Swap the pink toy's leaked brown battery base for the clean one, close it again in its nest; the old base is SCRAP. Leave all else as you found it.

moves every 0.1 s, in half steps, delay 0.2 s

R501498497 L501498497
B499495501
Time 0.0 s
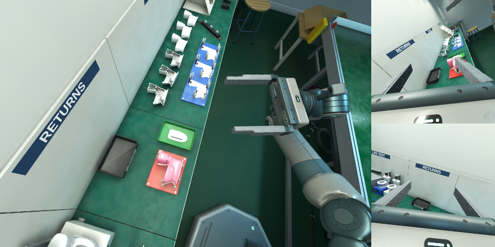C564 R539592304400507496495493600128e629665329 L491624218492507599590543504128e496683096

B498484502
B497468504
B495455505
B494446507
B494444507
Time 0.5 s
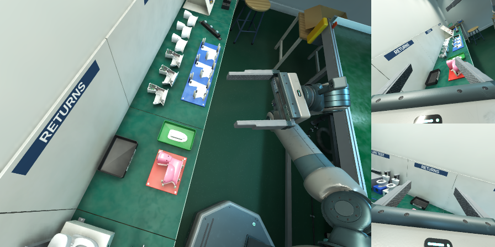C564 R542592310400507495494492600128e631665335 L495624223492507599590542505128e500683100

B494447507
B495456505
B496469504
R499496491 B498485502
hold
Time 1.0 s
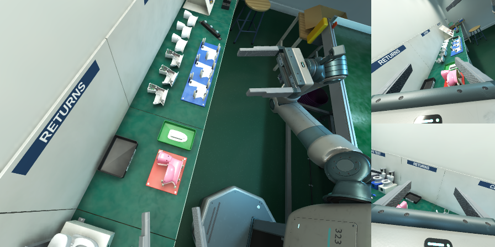C564 R553592335401507492492493599128e642665360 L508623246489507599590543506128e515683122

hold
hold
L505498504
hold
hold
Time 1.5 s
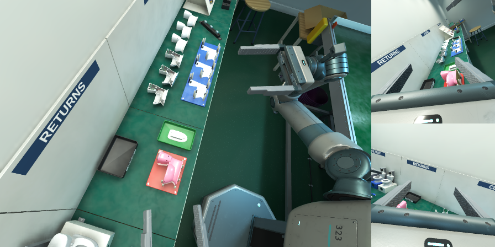C564 R553592335401507492492493599128e643665363 L508624246489507599590543507128e518683125

hold
hold
Le498494492
Le488472470
Le481448446
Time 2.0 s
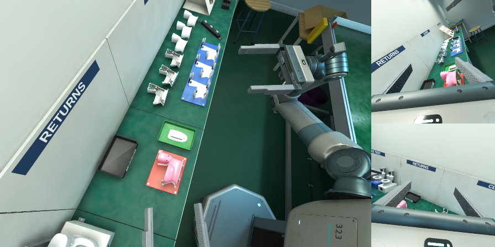C564 R554592335401507492492493599128e643665363 L509624247489507599590543507128e518683125

Le475430433
Le478424434
Le479424438
Le481424446
Le482424452
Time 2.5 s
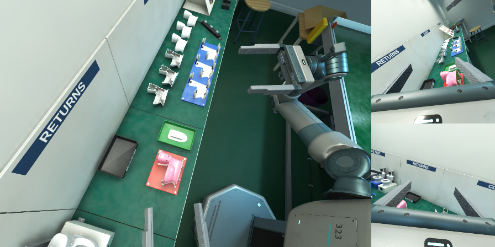C564 R554592335401507492492493599128e643665363 L509624247489507599590543507128e514673115

Le486434462
hold
hold
hold
hold
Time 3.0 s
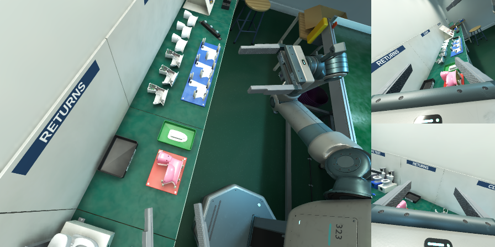C564 R554592335401507492492493599128e643665363 L509624247489507599590543507128e511658105

R496504493500500496460 L501506502496502498500
R488510488499500491460 L499514505491504496500
R473522479496498482460 L495528515481508493500
R460532468493496474462 L492542521472512489500
R450542460493496465500 L489556528466516486500e459446529
R445548456492496460500 L488564531463518482500e458450539
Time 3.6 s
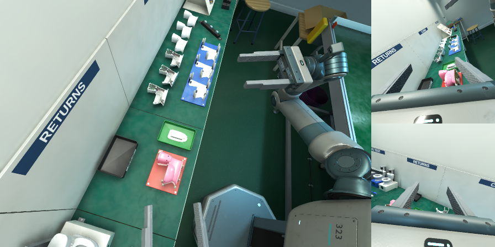C564 R552594334401512492491494599083e644662365 L509626248492512599591541503128e509656106

R444548455492496460500 L488566531462518481500
R447548455490496461500 L488566531465516481500
R448548457490496461500e414446517 L489564528470514481500
R448546457490496461500e376472503 L489564528471514480500
R440554448492496456500e342478491 L488570531471514480500
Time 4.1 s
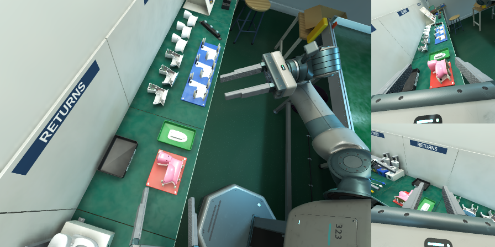C564 R539604325409538488488503599054e642640373 L506640255507538592595527482128e500647114

R429564438492500449500 L488578533473514479500
R423572428494504440500 L490578530477512481500
R423576423496510437500e320448455 L491568524483508484500
R426578421501516436500e339424448 L496550516489504490500
R429580422505522436500e363406448 L501532509
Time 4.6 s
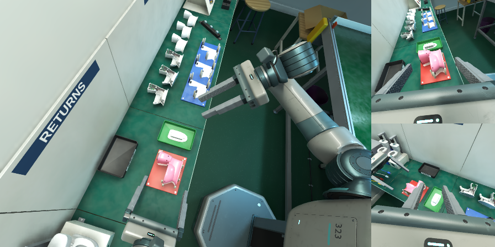C564 R525618314428567483490515598054e609633371 L503656262524553581595506468128e496648128

R432580424508524436500e371398438 L502516503
R436580426509526438500e379400429 Le502508503
R443576434509524445500e392412423 L500500500500500500500
R451572443509522453500e411428428
R462562457507518465500e431448437
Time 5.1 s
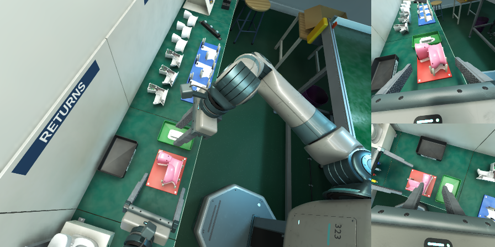C564 R509636297467594494512511599054e578614358 L502664265528556578594500466128e495651132

R473550467503514475500e451460450
R485536479501508486500e472476470
R493524488500504493500e486490485
R498514497e495504496
hold
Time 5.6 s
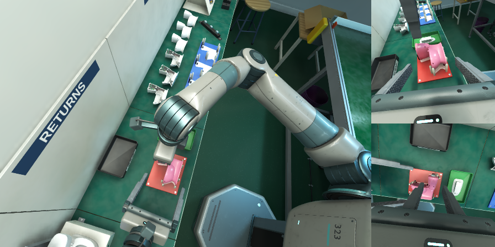C564 R501649287494600501526500596054e563601345 L502664265528556578594500466128e495651132

L502498499
hold
hold
hold
hold
hold
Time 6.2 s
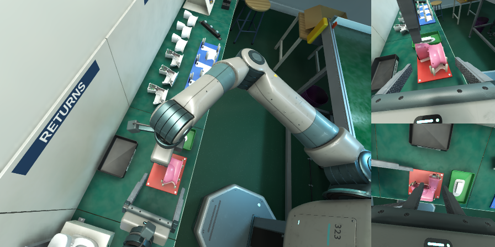C564 R500651287495600502527500596054e562601344 L502663265528556578594500466128e495651132

R504496500 L504496500
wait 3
R503508501 L505504509
R503520501 L509512518
R503538501 L515522533
R502552503 L518530545
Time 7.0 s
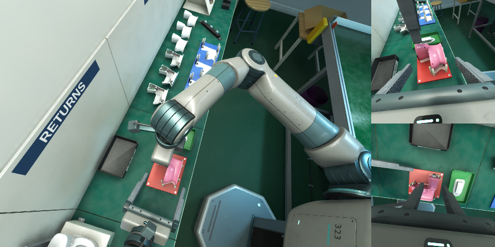C564 R500651287495600502527500596054e563601344 L502664265528556578594500466128e495651132

R501560502 L520534551
R503558501 L521536553e499518548
R503550501 L520532544
R504540500 L517524536
R502528499 L512516523
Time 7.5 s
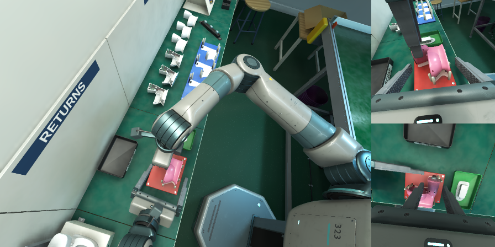C564 R500663287495600502527500596054e563608346 L506671275529556578594500466128e495655140

R502518499 L507508515
hold
hold
hold
R502498499500500500460 L508500498
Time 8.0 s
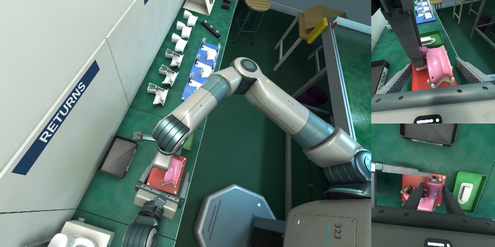C564 R500669287495600502527500596054e563612346 L507674280528556578594500466128e495656145

R502498499500500500460 L514502496
R502498499500500500460 L526506496
R502498499500500500490 L533512496
R502498499500500500490 L542518496
R502496499500500500490 L552526494
R500492500 L556526492
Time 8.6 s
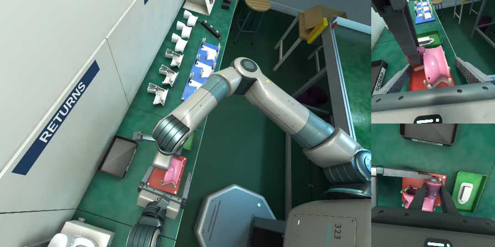C564 R500669287495600502527500596038e563611346 L509674280527555579594501467128e496657144

R500486500 L557526489
R500478500
R498468501 L555524487
R498456501
R498442501
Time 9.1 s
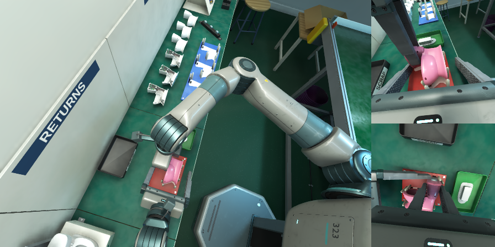C564 R500668287497600501527500596038e563611346 L510675280521553582596506472128e497660142

R505440497 L548520487
R505438497 L539518488
R505440497 L522512489
R506452499 L505506492
R503470498 L496504493
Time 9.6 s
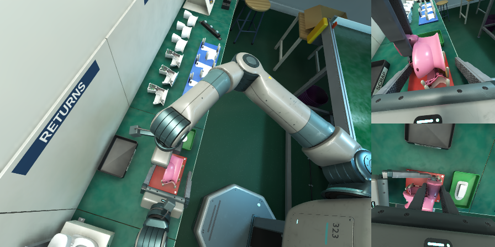C564 R500658287495600501527500596038e563605345 L510675280521553582596506471128e497659142

L491504496
L493502500
hold
hold
L500498500
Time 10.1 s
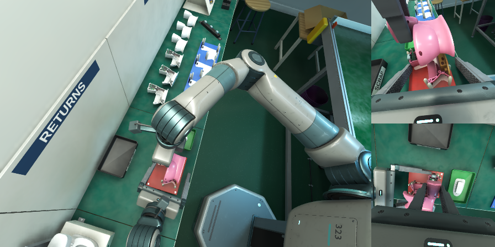C564 R501652287495600501527500596038e563602344 L508676279527555579594501466128e496658144

hold
R503498501 L502496499
R504498502 L501492495
R504498510500498500500 L498486489
R508500528500494500500 L494474478
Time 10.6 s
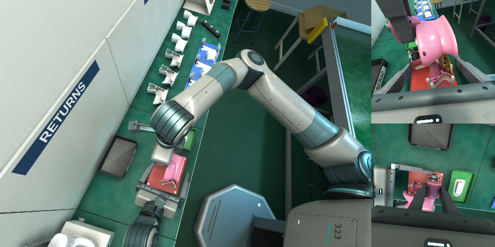C564 R500652287495600502527500596038e563602345 L508676280528556578594500466128e496658145

R512500551500488500500 L490462469498500501500
R520502582500480500500 L491450463492498502500
R524502605500474500500 L500444462484498505500
R527504622500472500500 L512438469470496509500
R530504629500470500500 L522438475457494514500
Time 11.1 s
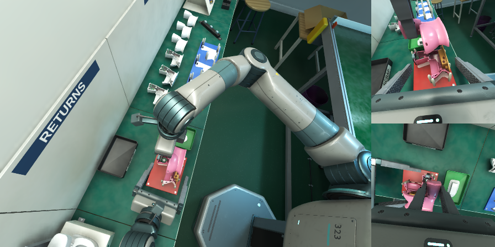C564 R502652295495600501521500598038e567603349 L506670275528557577594500466128e495654141

R529502632500468500500 L529440482451492516500
R530502634500468500500 L528448485449492517500
R529504632500468500500 L523460488459494513500
R527508629502468499500 L518472491471496511500
R524520616502472499500
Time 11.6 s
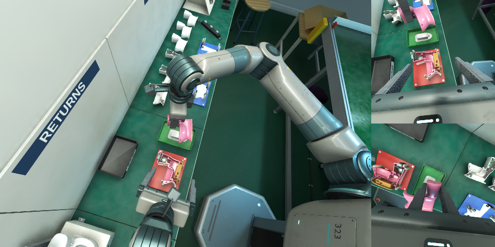C564 R507653323495600499497500600038e584607362 L510657270518579559596499471128e487631151

R522534597502476499500e543512521
R516562568502482499500e533524515
R510584543
R505594520501494502500 L501496497500500500500
R502590508501498502500
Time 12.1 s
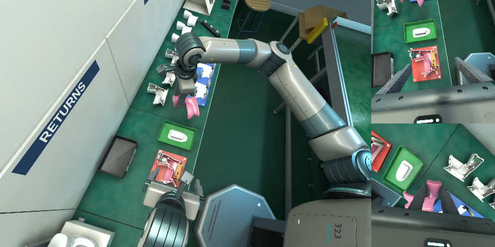C564 R512660347496600498477501597038e596610368 L512654269513587548596500473128e486622158

R502568499
R502548496
R502526496
R502514496
hold
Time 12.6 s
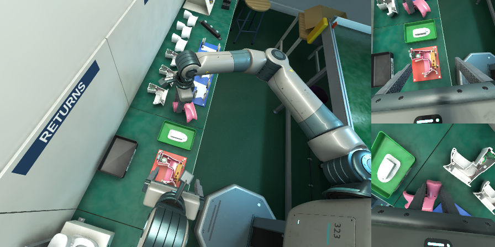C564 R513678350496600499475500597038e599618369 L512654269514587548596500473128e486622158

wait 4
L501500497
R500496496
hold
hold
hold
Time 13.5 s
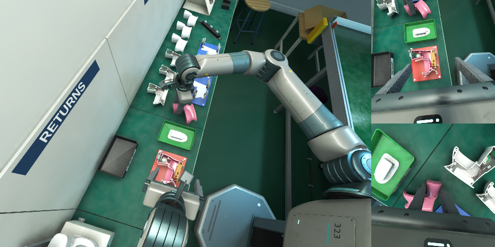C564 R513680350496600499475500597038e599619369 L512654269514587548596500473128e486622158

R501498497500500500530 L502498496500500500460
L502498496500500500460
L502498496500500500460
L501498497500500500460
L502498499500500500460
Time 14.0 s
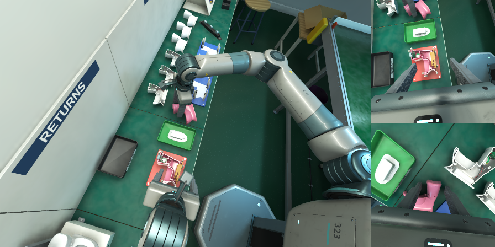C564 R513680350496600499475500597068e599619369 L512654269514587548596500473088e486622158

L502498499500500500469
hold
L501498497
R502494499
R502484499
R502470499
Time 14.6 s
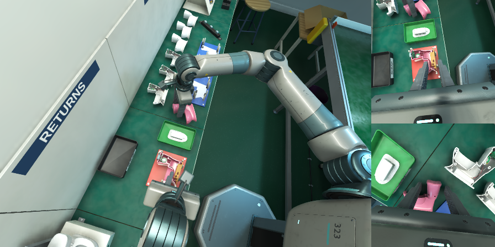C564 R513680350496600499475500597068e599619369 L512654269514587548596500473028e486622158

R501446497
R500426496
R497416483498496504500
R492420467495490508500
R483440433489478513500
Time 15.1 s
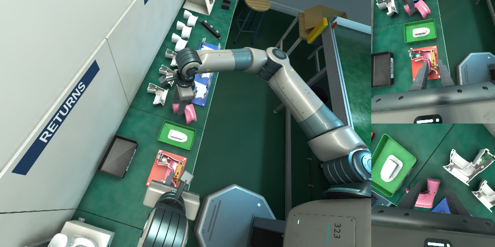C564 R513670350496600499475500597068e598614369 L512654269514587548596500473028e486622158

R473458402483468522500
R465476374478460530500
R462484361476454533500e491522496
R462486354474452535500
R463486351474452535500
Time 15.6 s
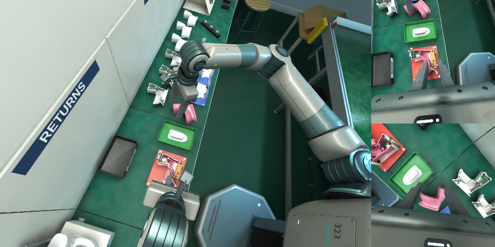C564 R508660335485598488458504591068e597614368 L512654269514587548596500473028e486622158

R462486350473452536500
R463488351473452533500 L502500499
R466490359473454533500 L502508503
R469498373476460529500 L505518509
R479518405481470523500 L507530515
